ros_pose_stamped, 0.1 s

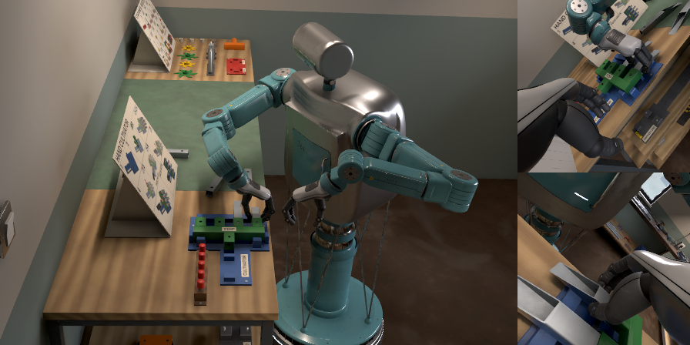R 422 98 40, 1 3 -100, -86 50 1, 21, tips 16 28 124, 24 64 125, 7 63 125. L 407 300 143, -1 0 -100, -71 70 0, 47, tips 15 -15 124, 24 -78 125, 7 -78 125. Base. Camera 1357 1408 1137, -50 -70 -50, -83 56 5
right_pose: {position: {x: 0.4222, y: 0.0983, z: 0.0404}, orientation: {x: -0.499, y: 0.866, z: 0.010, w: 0.013}}
right_gripper: {position: 0.0205}
right_thumb: {thumb_x: 0.0160, thumb_y: 0.0278, thumb_z: 0.1242}
right_index: {index_x: 0.0240, index_y: 0.0637, index_z: 0.1248}
right_middle: {middle_x: 0.0069, middle_y: 0.0630, middle_z: 0.1251}
left_pose: {position: {x: 0.4072, y: 0.2999, z: 0.1426}, orientation: {x: 0.385, y: -0.923, z: -0.001, w: 0.002}}
left_gripper: {position: 0.0474}
left_thumb: {thumb_x: 0.0152, thumb_y: -0.0154, thumb_z: 0.1243}
left_index: {index_x: 0.0240, index_y: -0.0777, index_z: 0.1253}
left_middle: {middle_x: 0.0068, middle_y: -0.0781, middle_z: 0.1249}
base: {forward: 0.0000, left: 0.0000, turn_left: 0.000}

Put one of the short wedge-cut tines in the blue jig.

right_pose: {position: {x: 0.4222, y: 0.0982, z: 0.0415}, orientation: {x: -0.498, y: 0.867, z: 0.011, w: 0.013}}
right_gripper: {position: 0.0220}
right_thumb: {thumb_x: 0.0159, thumb_y: 0.0267, thumb_z: 0.1242}
right_index: {index_x: 0.0240, index_y: 0.0651, index_z: 0.1248}
right_middle: {middle_x: 0.0069, middle_y: 0.0645, middle_z: 0.1252}
left_pose: {position: {x: 0.4073, y: 0.3001, z: 0.1425}, orientation: {x: 0.385, y: -0.923, z: -0.001, w: 0.002}}
left_gripper: {position: 0.0477}
left_thumb: {thumb_x: 0.0150, thumb_y: -0.0151, thumb_z: 0.1239}
left_middle: {middle_x: 0.0067, middle_y: -0.0782, middle_z: 0.1249}
base: {forward: 0.0001, left: 0.0002, turn_left: 0.000}
